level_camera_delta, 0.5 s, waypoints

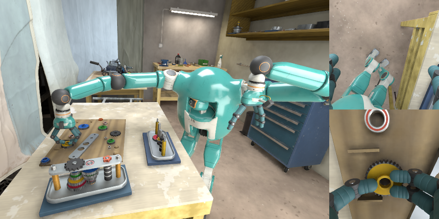R -435 484 715, -1 100 -1, 98 1 18, 15, tips 0 -17 130, 12 15 131, -12 15 130. L 351 285 631, 0 100 0, -95 0 -31, 126, tips 0 75 145, 12 -74 147, -12 -74 147. Base. Camera 503, 3 36 93, 100 -7 0

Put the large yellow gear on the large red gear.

R500499500500500500485t500508495i500493497m500493497 L500500500 B500500500
